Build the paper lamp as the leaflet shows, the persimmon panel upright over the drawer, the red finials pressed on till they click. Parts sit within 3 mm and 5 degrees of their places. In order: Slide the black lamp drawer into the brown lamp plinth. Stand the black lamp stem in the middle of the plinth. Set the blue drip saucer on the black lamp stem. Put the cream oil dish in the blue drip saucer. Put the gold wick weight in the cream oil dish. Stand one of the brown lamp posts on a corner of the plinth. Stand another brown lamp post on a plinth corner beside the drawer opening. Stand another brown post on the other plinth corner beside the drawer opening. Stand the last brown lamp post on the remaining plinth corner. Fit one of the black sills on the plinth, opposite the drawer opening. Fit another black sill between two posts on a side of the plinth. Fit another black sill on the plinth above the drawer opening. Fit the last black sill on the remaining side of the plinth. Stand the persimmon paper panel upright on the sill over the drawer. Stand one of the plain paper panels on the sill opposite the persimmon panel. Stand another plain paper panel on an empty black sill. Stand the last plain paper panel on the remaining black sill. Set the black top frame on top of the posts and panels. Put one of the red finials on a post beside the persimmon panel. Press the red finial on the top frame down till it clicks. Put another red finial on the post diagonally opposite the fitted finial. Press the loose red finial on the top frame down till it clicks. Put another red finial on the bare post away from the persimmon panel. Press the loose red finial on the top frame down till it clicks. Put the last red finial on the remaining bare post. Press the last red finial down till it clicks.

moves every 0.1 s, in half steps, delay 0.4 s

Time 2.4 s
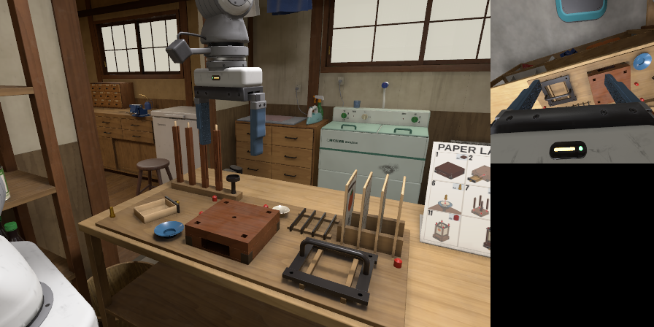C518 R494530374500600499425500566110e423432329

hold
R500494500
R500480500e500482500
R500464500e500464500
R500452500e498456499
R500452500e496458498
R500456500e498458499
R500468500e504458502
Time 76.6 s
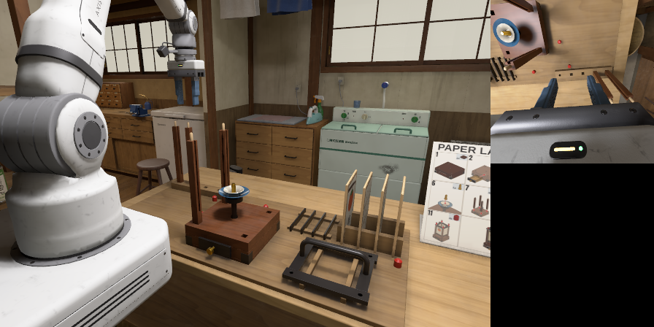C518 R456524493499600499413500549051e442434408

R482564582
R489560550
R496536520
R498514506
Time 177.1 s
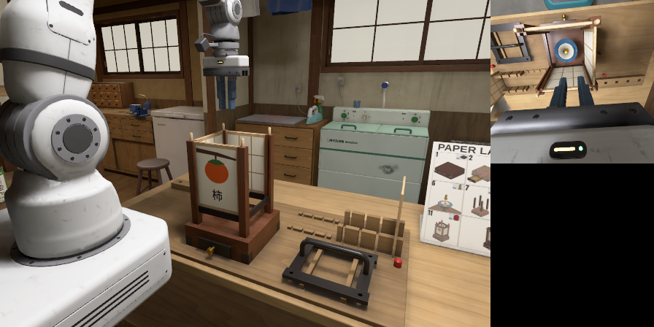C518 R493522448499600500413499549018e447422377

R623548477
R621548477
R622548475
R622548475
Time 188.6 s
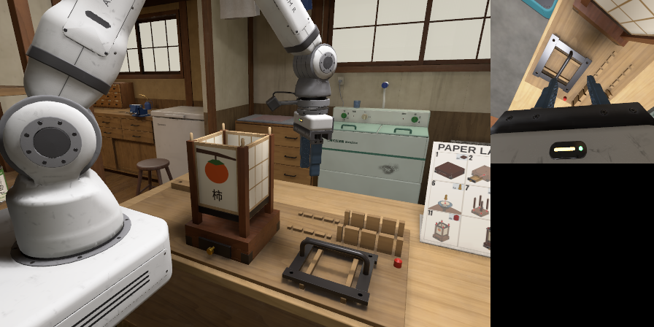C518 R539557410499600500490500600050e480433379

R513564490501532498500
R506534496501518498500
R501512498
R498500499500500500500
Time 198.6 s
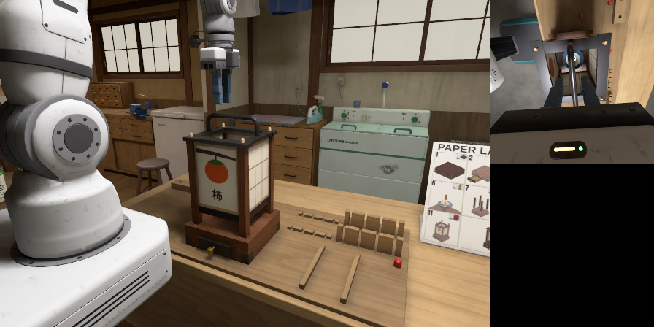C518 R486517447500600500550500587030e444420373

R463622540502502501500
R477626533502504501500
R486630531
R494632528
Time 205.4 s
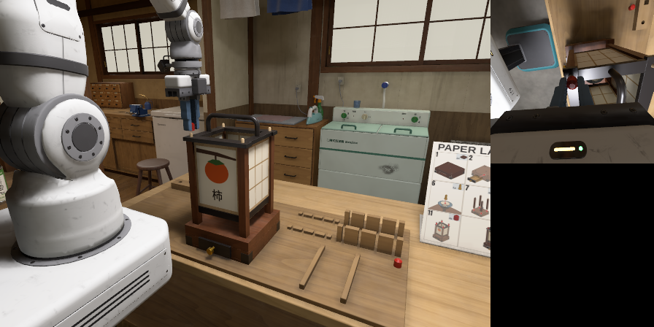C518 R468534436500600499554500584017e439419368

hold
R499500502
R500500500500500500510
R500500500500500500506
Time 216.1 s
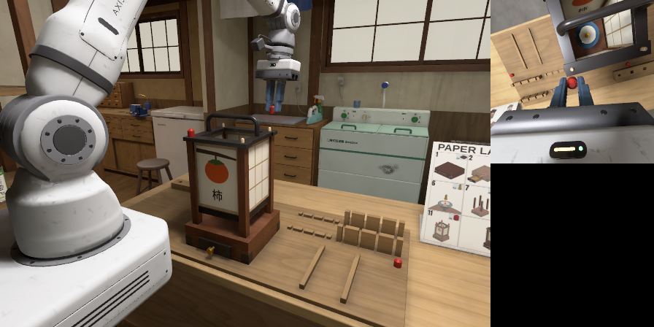C518 R520525453488598486424500565017e470434396

R485542485
R488544488
R493534495
R498526499
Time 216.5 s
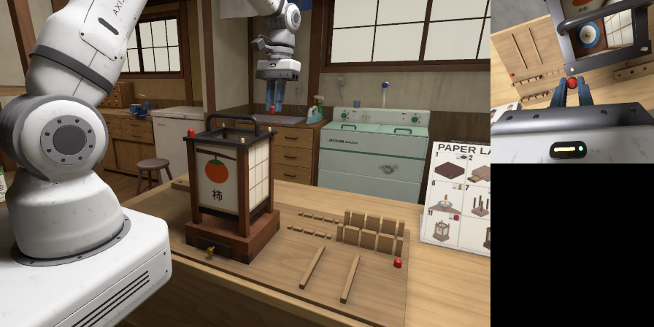C518 R520526452488598486424500565017e470434396

R500518500
R500510500
hold
hold
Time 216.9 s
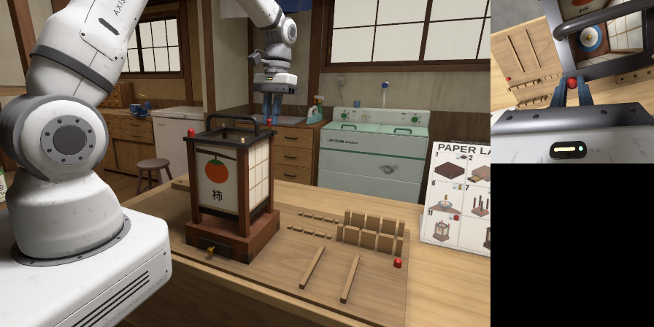C518 R518534450488598486424500565017e470434396

hold
R500498500500500500510
R500498500500500500506
hold
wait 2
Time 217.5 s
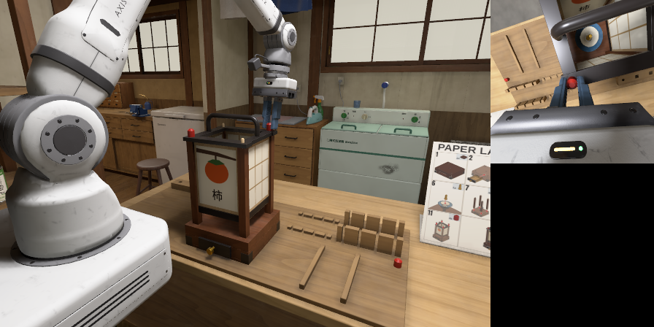C518 R518536450488598486424500565017e471435397

hold
hold
hold
hold
hold
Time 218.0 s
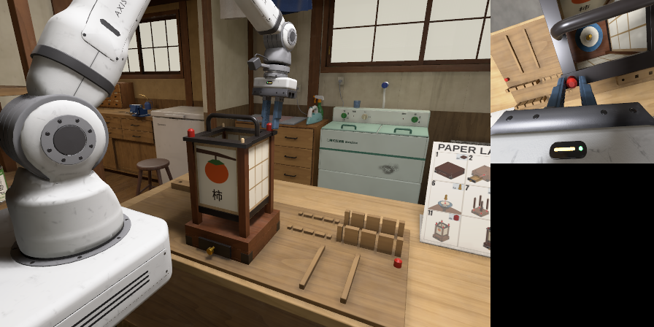C518 R518536450488598486424500565023e471435397

R500478500503500499500
R500460500507500494500
R500466500517500486500
R500486500522500479500
R500496500515500485500
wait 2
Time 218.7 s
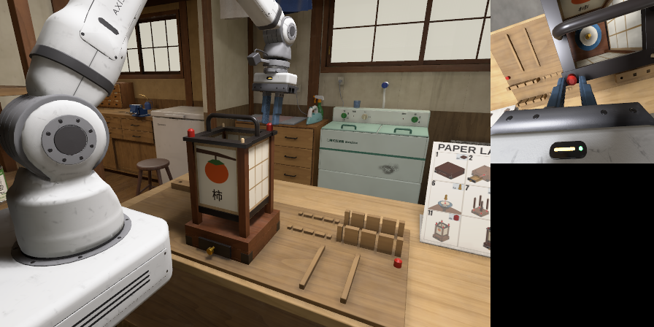C518 R518532451490599489424500565023e469433395

hold
R498500499502500501477
R500500500
R500500500500500500500
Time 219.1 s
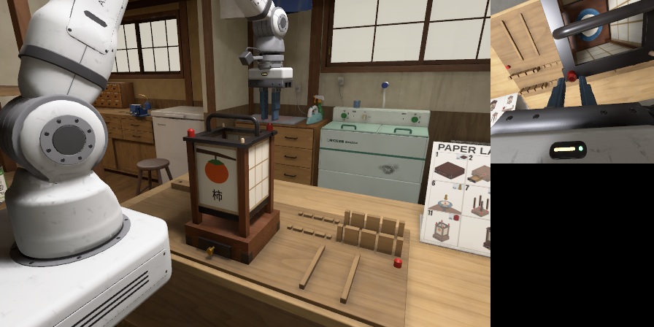C518 R518530451500600499424501565023e464429389

hold
hold
hold
R500504500
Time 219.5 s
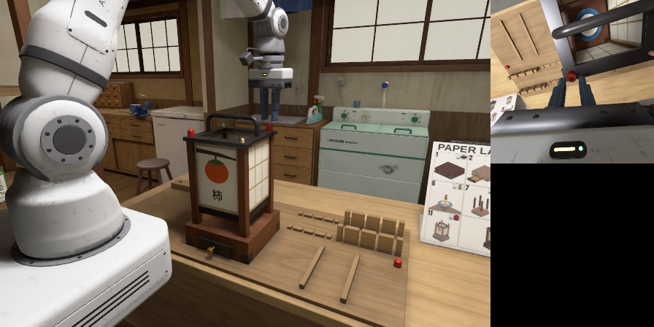C518 R518530451500600500424500565017e464429389

R500512500
R500516500
R500516500
R501514498
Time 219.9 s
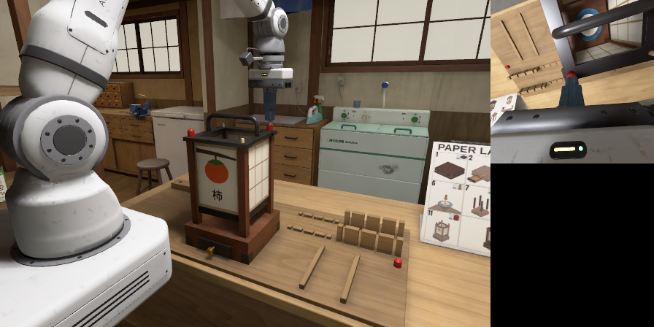C518 R518530451500600500424500565000e464429389

R500518500
R500520500
R500520500
hold
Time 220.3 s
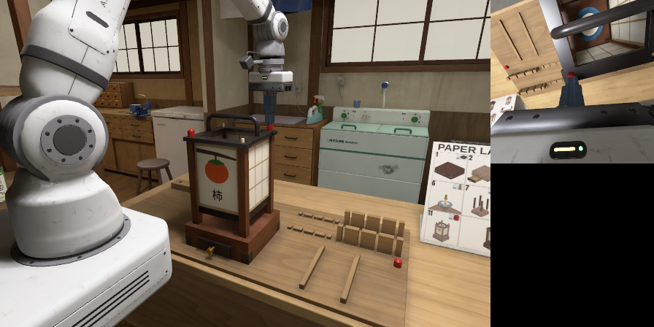C518 R518532451500600500424500565000e464429390

hold
R499488502
R495460507
R480444531
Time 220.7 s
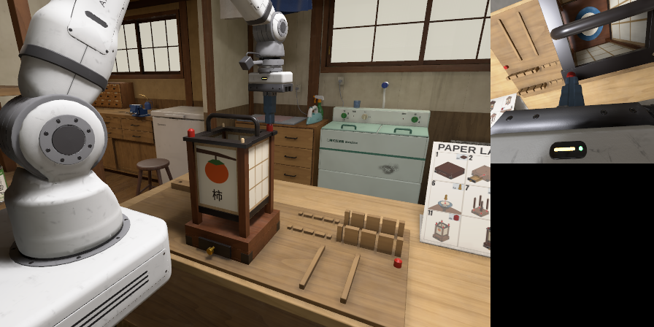C518 R518533451500600500424500565000e464429390

R459454554500498500540
R443494580500498500540
R436536592500496500540
R435568589500496500537
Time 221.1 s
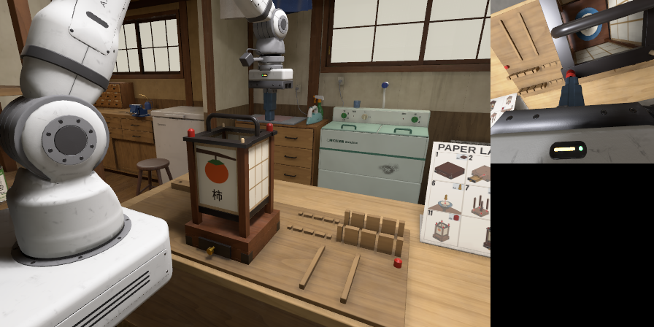C518 R518529452500600500424500565000e463429389

R439586580500496500500
R447598573502496501500
R448606569502494501500
R448608565
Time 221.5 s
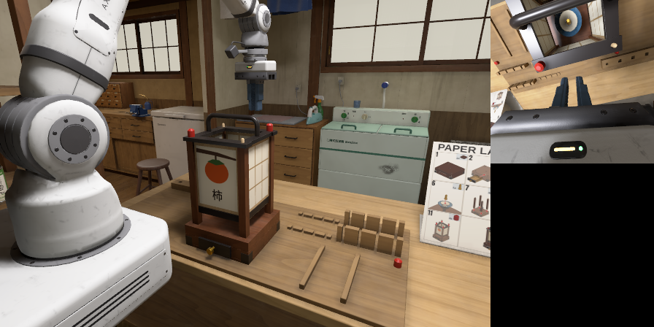C518 R507527467500600499423501563018e461431396

R447610562502496501500
R448610558502496501500
R448612554502496501500
R447614551502494501500
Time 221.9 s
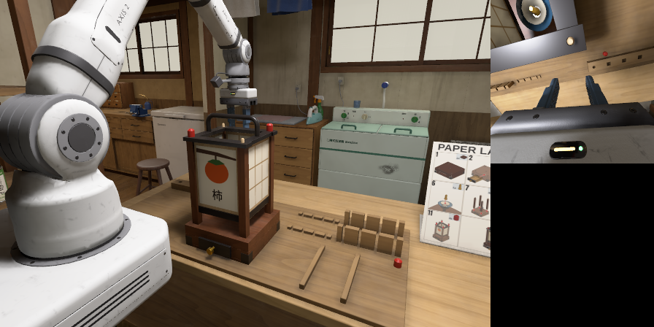C518 R495547483500600499421501561046e461440412

R447616547
R449616541500496500500
R454612535500496500500
R469596526503496499500
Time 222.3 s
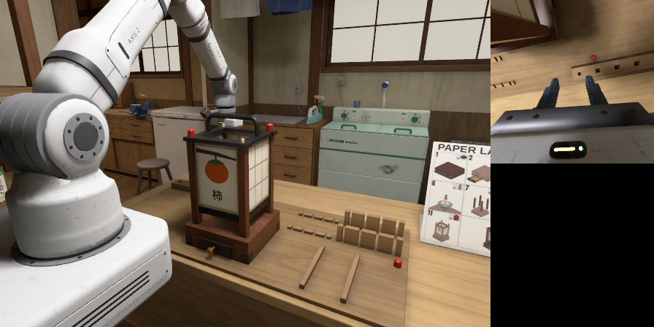C518 R484571496500600499419500558046e459454428

R484572513
R494538504502498501500
hold
hold
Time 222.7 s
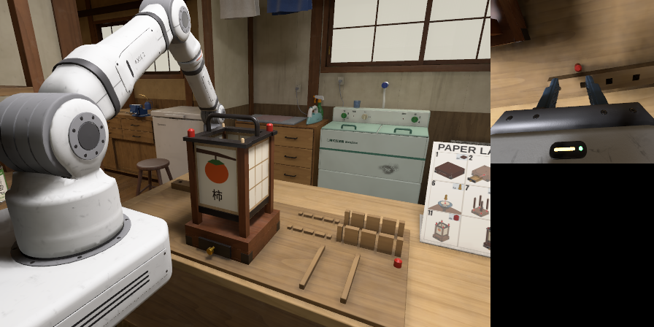C518 R473595505500600498417501556046e456472441

hold
hold
R504520502
R506540502
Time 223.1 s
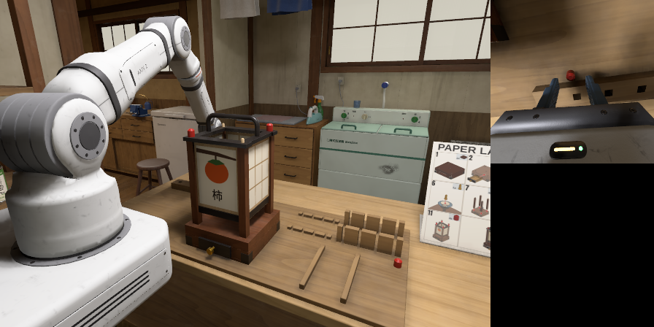C518 R471605507500600499416500554046e455479445

R506548501
R504538502
R500522500
hold
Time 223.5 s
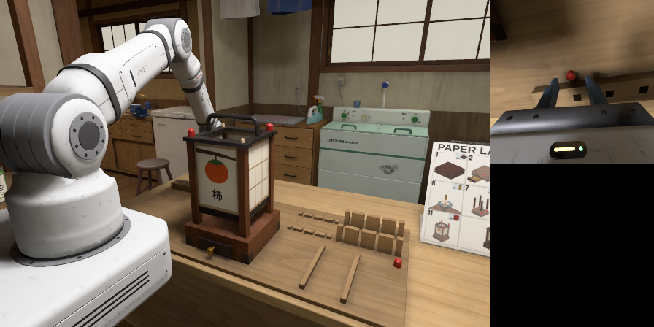C518 R471607507500600500416500554046e456480445

hold
hold
hold
R501498498500500500460
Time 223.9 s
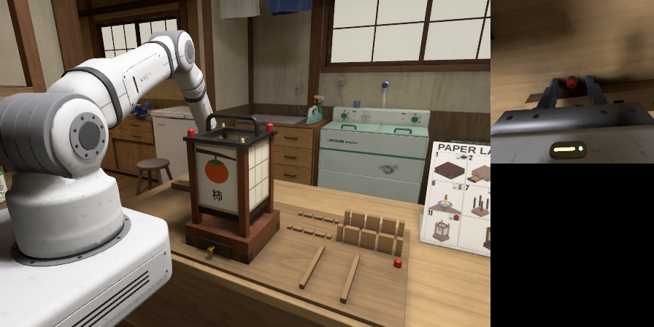C518 R472614507500600499416500554046e457487447

R501498498500500500460
R500500500500500500460
R500500500500500500460
R500500500500500500466
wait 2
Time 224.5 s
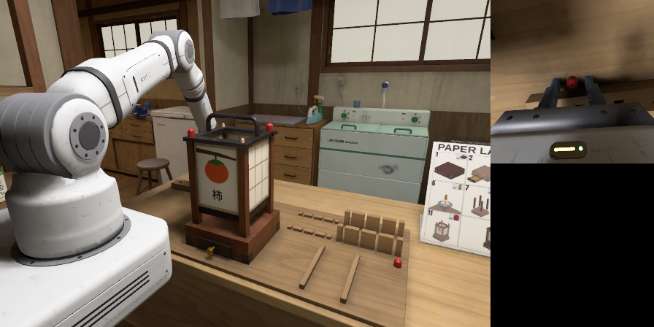C518 R472614507500600500416500554039e457486447

hold
hold
hold
R500466500
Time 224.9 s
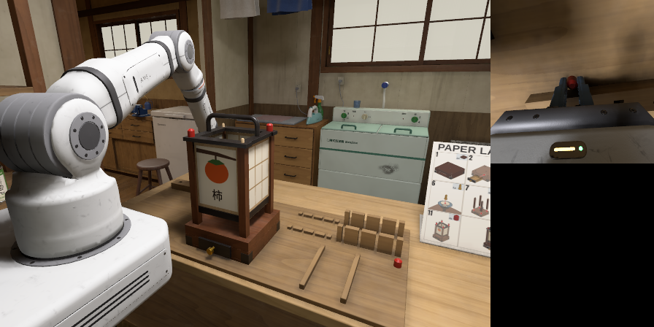C518 R472614507500600500416500554017e457487447

R499430497
R500394496
R501376494
R502366490
R502366479
R504366471
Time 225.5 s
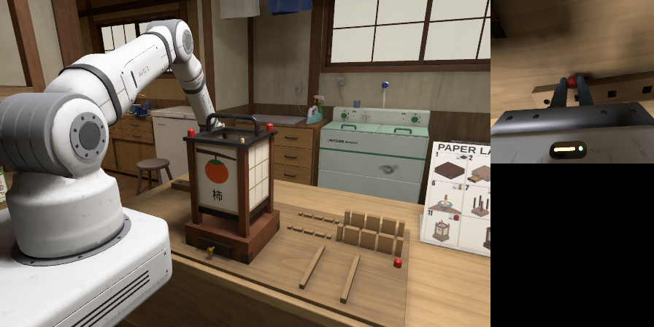C518 R472605507500600500416500554017e456481445

R507368464
R513370460
R517372457
R521374457
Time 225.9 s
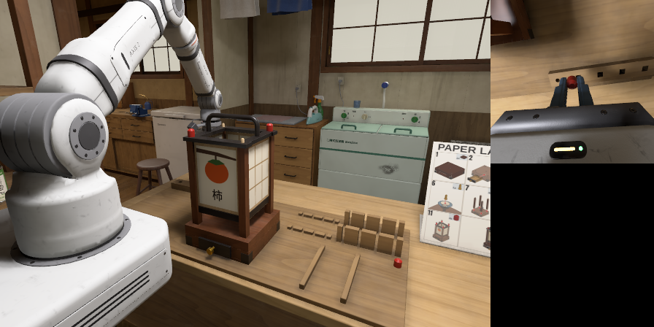C518 R472576504500600500416500554017e454462435

R524374456
R527378448
R532390437
R536422422
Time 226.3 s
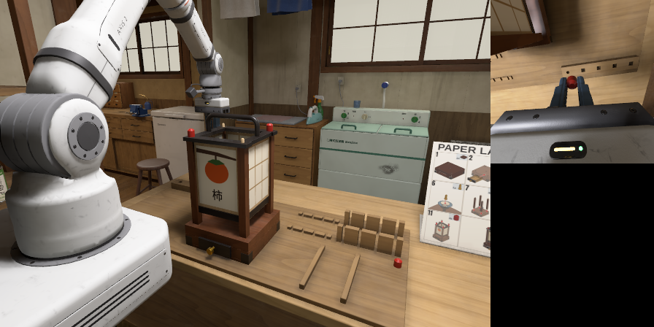C518 R475549495500600500416500554017e453445420

R539460416
R530500430
R520524454
R509524480
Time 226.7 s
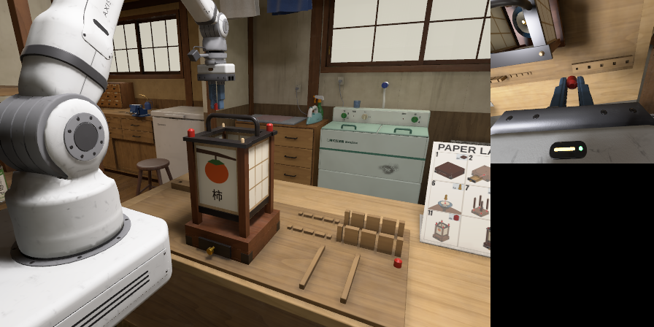C518 R481524483500600500416500554017e451433404

hold
hold
hold
R500500500
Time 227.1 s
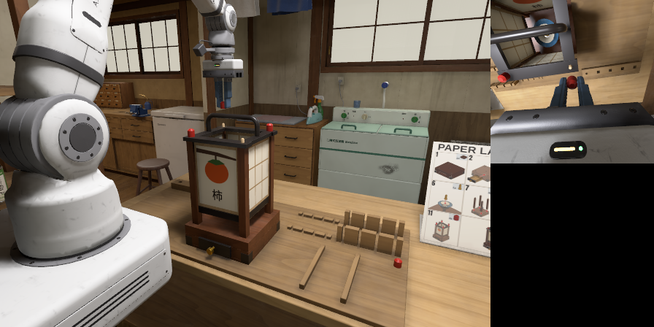C518 R486525470499600500416500554017e451428394

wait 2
R497524497
R494546493
R496548494
R499534497
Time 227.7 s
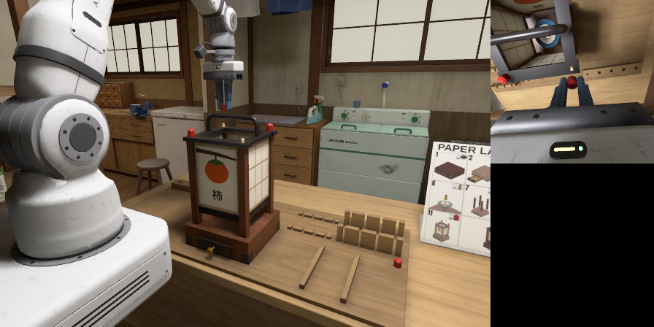C518 R487525470500600499416500554017e451428394

R499524497
R500518500
R500512500
hold
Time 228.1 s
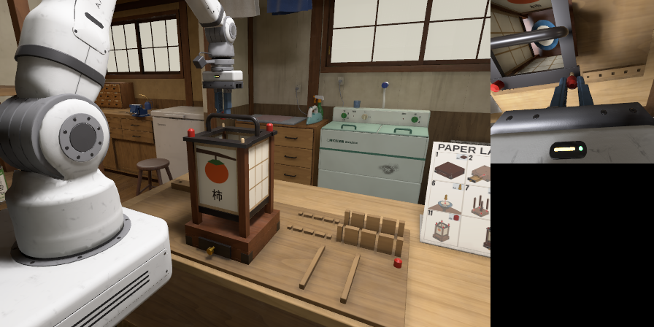C518 R486532469500600499416500554017e452429396

hold
hold
R500498500500500500510
R500498500500500500506
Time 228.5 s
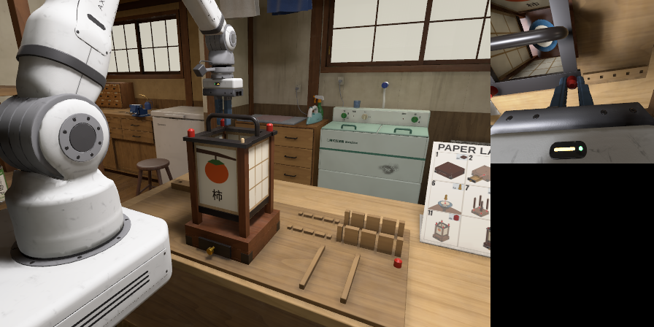C518 R486537469500600499416500554017e453430397

hold
hold
hold
hold
R500486500
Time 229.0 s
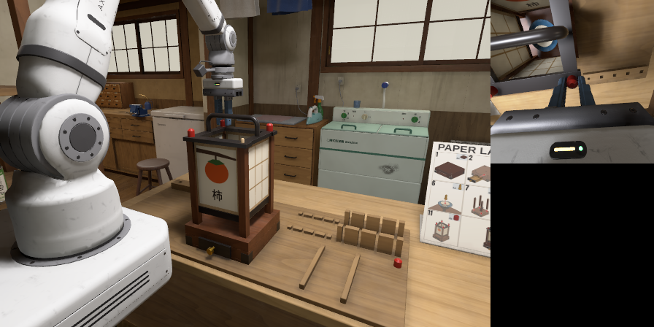C518 R486537469500600500416500554023e453430397

R500474500
R499470497
R498474499
R500484500
R500494500
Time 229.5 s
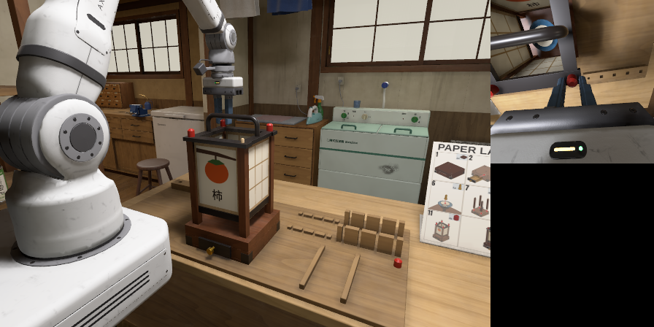C518 R486535469500600500416500554023e453429397

hold
R500500500500500500477
hold
hold
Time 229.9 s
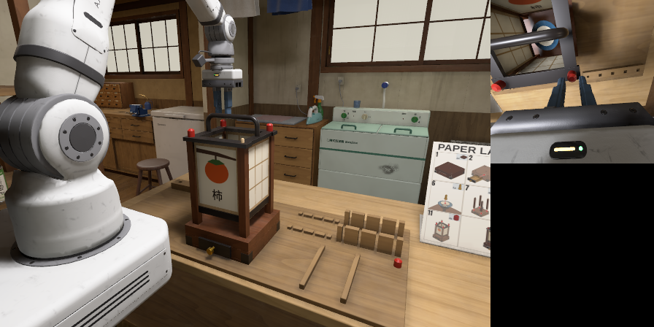C518 R486530469500600500416500554023e452428395

hold
hold
hold
hold
R500508500
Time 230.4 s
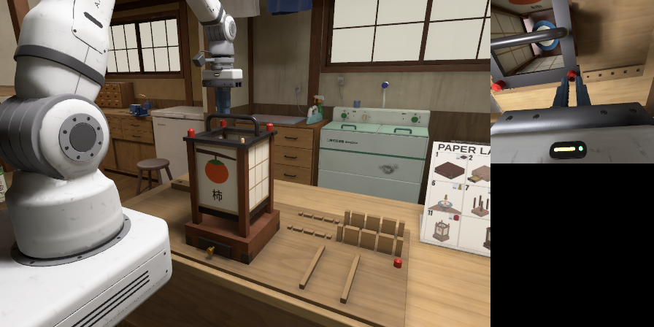C518 R486530469500600500416500554007e452428395

R500516500
R500516500
R498512499
R498516499
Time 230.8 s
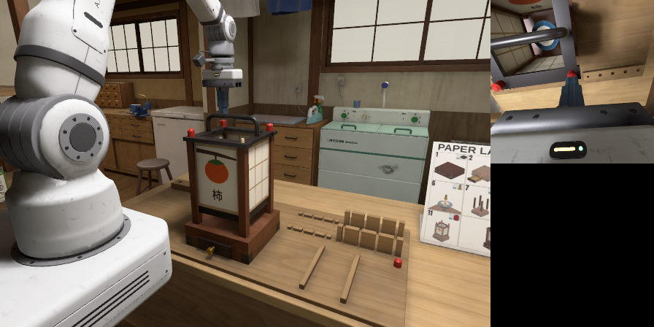C518 R486531469500600500416500554000e452428395

R500520500
hold
hold
R501486498
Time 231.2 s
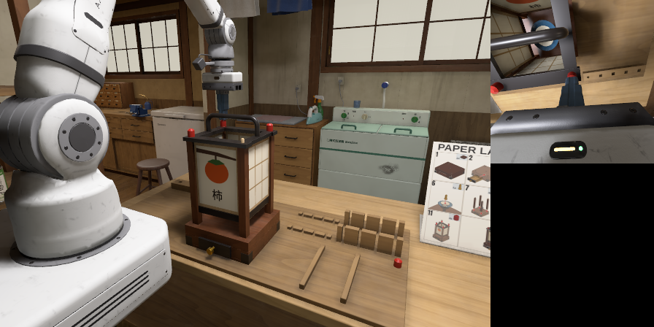C518 R486532469500600500416500554000e452429395

R509456495
R532434481
R561434461
R591458446
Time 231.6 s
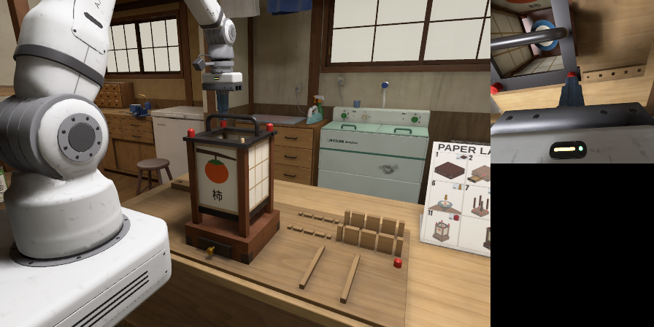C518 R486533469500600500416500554000e452429396

R609484436500500500540
R613506431500500500540
R613520431499500497540
R610538432499500497539
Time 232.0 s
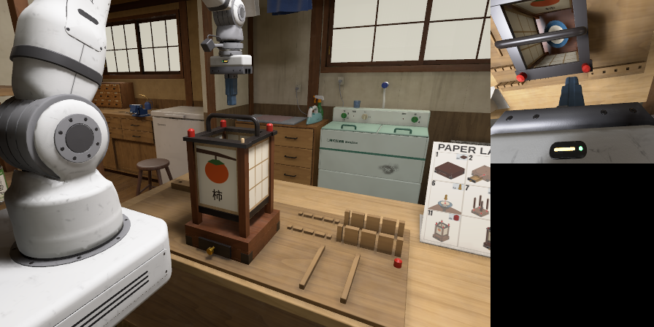C518 R495520463500600500416500554000e452426390

R606552437
R598568440
R593580442
R589588447
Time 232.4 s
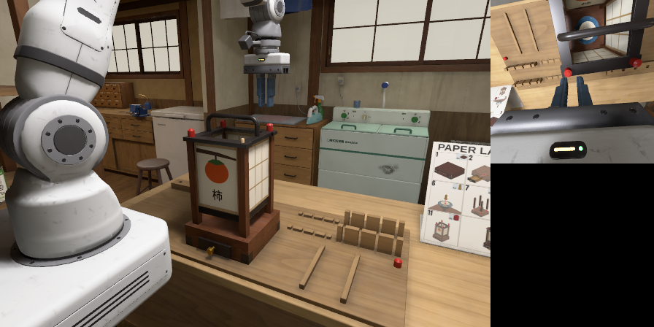C518 R518522449500600500416500554019e460427386

R587592451
R585596454
R583598455
R583598455
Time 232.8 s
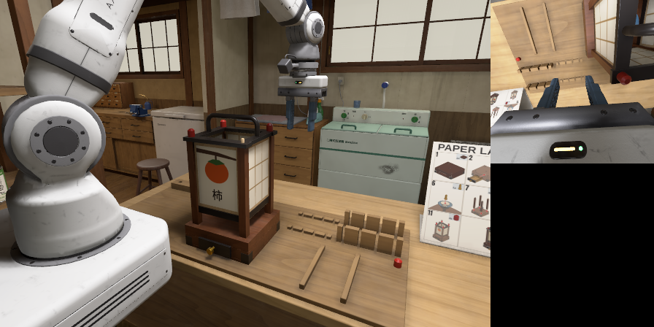C518 R539537436499600500416499554045e473432387

R583598455
R580600456
R579602458
R579602458
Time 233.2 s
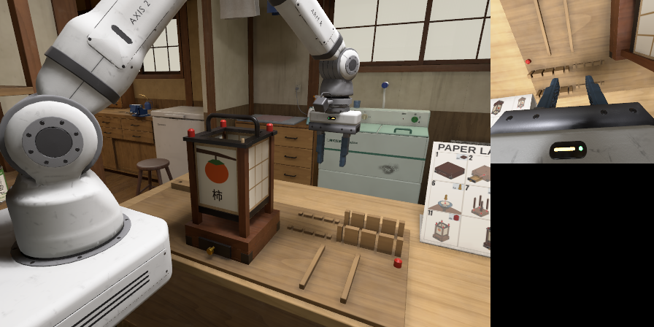C518 R557557426499600500416499554045e490442388

R579602458
R577602459
R572596464
R558580471
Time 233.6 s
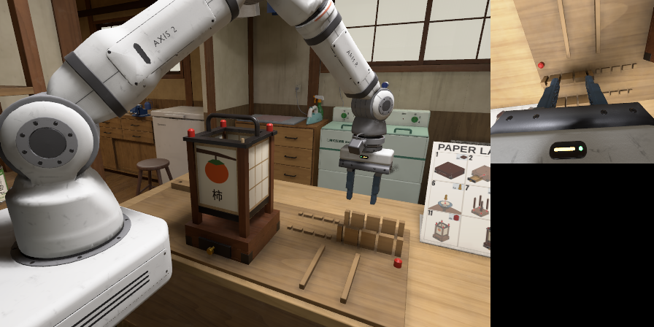C518 R574578416499600500416499554045e507458388

R540560478
R520532489
R507512499
hold
